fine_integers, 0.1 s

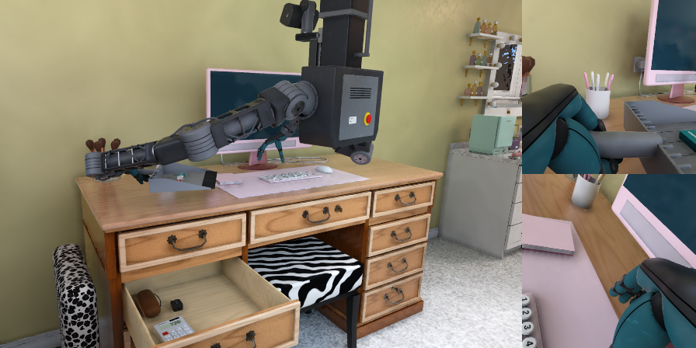R 440 -139 908, -4 12 -99, 86 51 3, 96, tips 15 -12 123, 21 106 124, 4 106 125, -13 107 122. L 473 515 913, -12 -73 -67, -79 48 -38, 0, tips 12 -39 121, 20 -45 124, 5 -48 122, -12 -43 119. Base. Camera -759 1232 1250, 66 -72 -22, -73 -68 3
44029,-13948,90829,-15046,-26446,-1361,9600,1494,-1203,12306,2110,10565,12424,396,10633,12532,-1253,10668,12163,47334,51535,91253,10536,-22830,9228,0,1218,-3941,12114,2046,-4526,12388,467,-4756,12242,-1155,-4320,11924,0,0,0

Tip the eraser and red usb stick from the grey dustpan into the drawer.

44052,-13933,90839,-15047,-26448,-1364,9600,1492,-1200,12307,2113,10562,12425,393,10631,12533,-1256,10666,12164,47280,51564,91331,10567,-22690,9277,0,1994,-6355,11086,1842,-2686,11350,460,-4272,12028,-1158,-4293,11934,-3,-7,-4
